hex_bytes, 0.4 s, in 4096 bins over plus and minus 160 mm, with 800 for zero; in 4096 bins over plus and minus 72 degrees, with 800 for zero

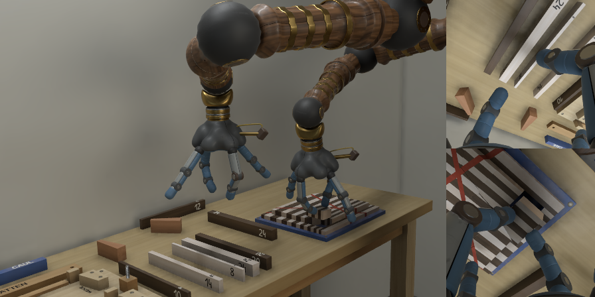R 252 508 1564, 13 97 19, -77 21 -60, 26, tips 0 -23 179, 116 0 177, 0 23 178, -116 0 177. L -21 403 1395, 0 100 1, 55 1 -84, 60, tips 0 40 179, 144 0 160, 0 -40 179, -144 0 159. Base. Camera 590, -1 21 98, 100 4 0

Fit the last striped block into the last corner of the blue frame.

80480A81D8327FB7FDF0B8008008008008008008008008008008008008047FC800800800800B0B800800800800800800800800800800800800800800800
